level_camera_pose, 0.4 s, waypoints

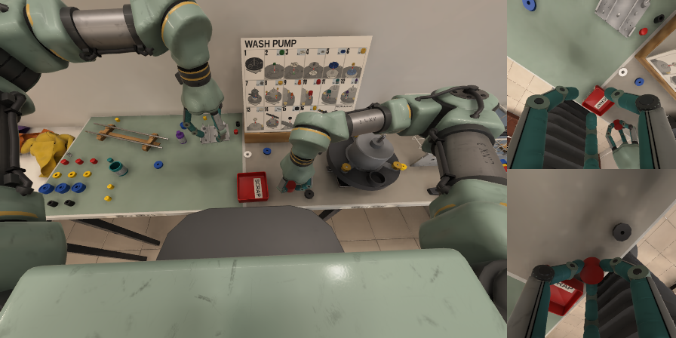R 120 494 250, 0 100 0, 14 0 -99, 27, tips 0 -21 146, 19 11 146, -19 11 146. L -115 345 341, 0 100 0, 31 0 95, 45, tips 0 31 146, 27 -15 146, -26 -15 146. Base. Camera 555, 0 85 53, 100 0 0
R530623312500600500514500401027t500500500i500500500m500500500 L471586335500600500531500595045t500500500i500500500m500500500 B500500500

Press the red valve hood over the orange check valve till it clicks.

R540605323500600500499500400012t500524487i470482480m530482479 L471586335500600500531500595046t500499500
